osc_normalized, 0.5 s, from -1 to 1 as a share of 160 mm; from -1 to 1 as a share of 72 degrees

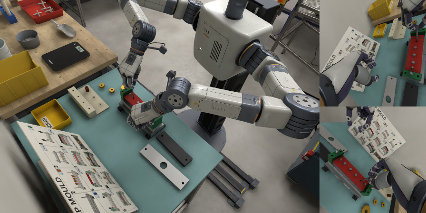R 519 -40 1041, 3 0 -100, 90 43 3, 3, tips 15 37 124, 24 55 125, 6 54 125, -10 43 56, -22 42 51. L 585 167 1062, 0 0 -100, -82 57 0, 28, tips 15 -25 124, 23 -69 126, 6 -68 126, -10 -40 66, -22 -39 60. Base. Camera 784 535 1709, -36 -49 -79, -84 54 5

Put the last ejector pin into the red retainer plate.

[-0.002, -0.004, -0.044, 0.000, -0.016, 0.000, 1.00, 0.000, 0.000, 0.000, 0.000, 0.000, 0.000, 0.000, 0.000, 0.000, 0.000, 0.000, 0.000, 0.000, 0.000, 0.000, 0.000, 0.000, 0.000, 0.000, 0.000, 0.000, 0.41, 0.000, 0.000, 0.000, 0.000, 0.000, 0.000, 0.000, 0.000, 0.000, 0.000, 0.000, 0.000, 0.000, 0.000, 0.000, 0.000, 0.000, 0.000]
